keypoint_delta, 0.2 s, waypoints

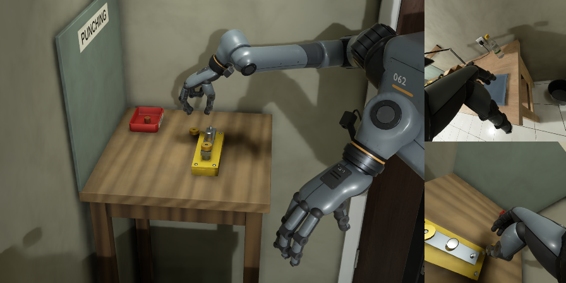R -41 709 1411, 1 100 -1, -98 1 19, 34, tips 17 21 123, 26 72 124, 6 72 125, -13 40 66. L 164 568 681, 0 100 0, 90 0 44, 96, tips 17 13 122, 29 -106 123, 6 -107 125, -18 -107 121. Base. Camera 822, 0 50 87, 100 0 0

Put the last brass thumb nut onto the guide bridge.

R489530560496500540499498465t500499500i500501501m500500499r500501499 L500501500 B500500500
